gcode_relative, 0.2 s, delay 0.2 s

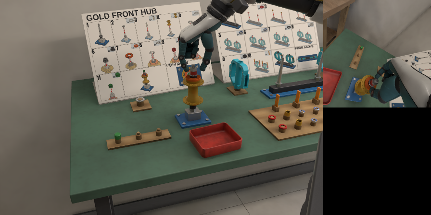R 455 -431 162, -1 0 -100, 87 50 -1, 14, tips 15 26 124, 15 68 125, 7 44 74, -10 41 65, -21 38 58. Base. Camera 164 245 458, 44 -75 -50, -87 -49 -4

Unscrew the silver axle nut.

G91 G1 X-0.3 Y0.0 Z0.0 A0.1 B0.0 C-18.8 S13.9
M100 (little) -0.3 1.0 1.1
